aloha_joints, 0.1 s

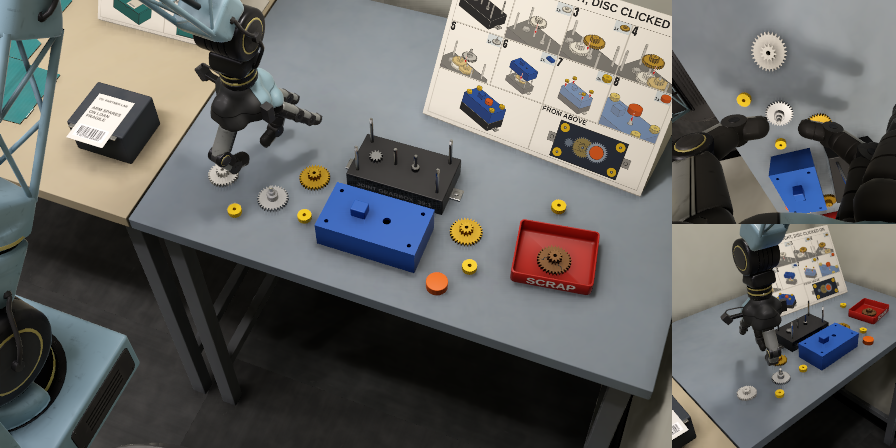R joints 10 29 2 119 -3 32 15, 613 -78 96, 0 -1 -100, 94 -34 0, 32, tips 0 -29 158, 30 125 157, 0 26 160, -30 119 162. Torso joints 485. Base. Camera -259 -683 1291, 52 28 -80, 39 -92 -6
[0.172, 0.504, 0.044, 2.080, -0.054, 0.560, 0.264, 0.21, 0.000, -0.029, 0.158, 0.030, 0.125, 0.157, 0.000, 0.026, 0.160, -0.030, 0.119, 0.162, 0.485, 0.000, 0.000, 0.000]

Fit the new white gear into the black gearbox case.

[0.098, 0.533, 0.058, 2.106, -0.065, 0.499, 0.299, 0.21, 0.000, -0.029, 0.158, 0.030, 0.125, 0.157, 0.000, 0.026, 0.160, -0.030, 0.124, 0.156, 0.484, 0.000, 0.000, 0.000]
